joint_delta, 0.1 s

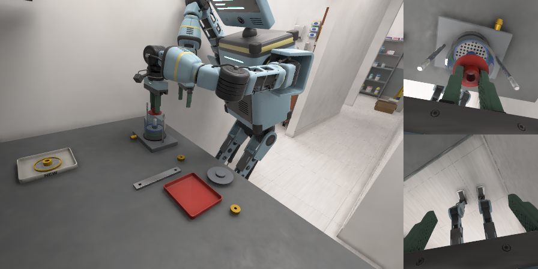R joints 160 -4 -147 122 -40 29 -115, 359 -71 118, 0 0 -100, 0 -100 0, 110. L joints 104 20 -79 78 83 -98 73, 555 98 152, 1 0 -100, 28 -96 0, 24. Torso joints 465. Base. Camera 748 882 461, -43 -78 -46, -90 42 12

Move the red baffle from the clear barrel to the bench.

R500499500500500500500500 L519518518526518470510476
